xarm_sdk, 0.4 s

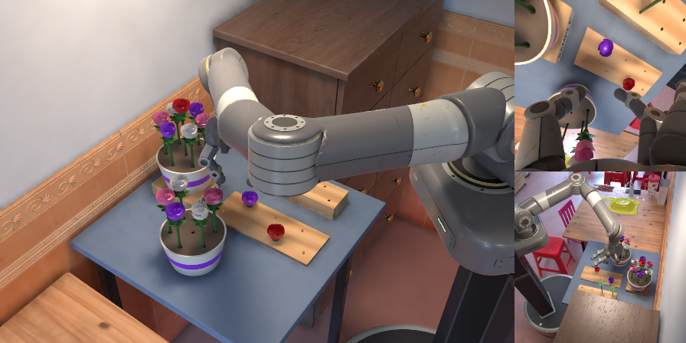R 474 -295 944, -6 3 -100, -94 32 6, 50, tips 0 -38 175, 30 124 157, 0 36 178, -30 124 157. Base. Camera 574 713 1827, -11 -75 -65, -99 15 0
arm.set_servo_cartesian([473.7, -294.6, 943.9, 176.4, 0.3, -108.9])
arm.set_gripper_position(278)
arm.move_thumb(0.0, -37.6, 175.2)
arm.move_index(30.3, 124.3, 157.0)
arm.move_middle(0.0, 35.5, 177.8)
arm.move_ring(-30.3, 124.3, 157.0)
base.move(0.0, 0.0, 0.0)

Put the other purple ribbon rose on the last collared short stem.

arm.set_servo_cartesian([439.1, -346.8, 880.9, 177.5, 0.4, -116.0])
arm.set_gripper_position(279)
arm.move_thumb(0.0, -37.7, 175.2)
arm.move_index(30.3, 123.7, 157.4)
arm.move_middle(0.0, 34.8, 177.7)
arm.move_ring(-30.3, 124.4, 156.9)
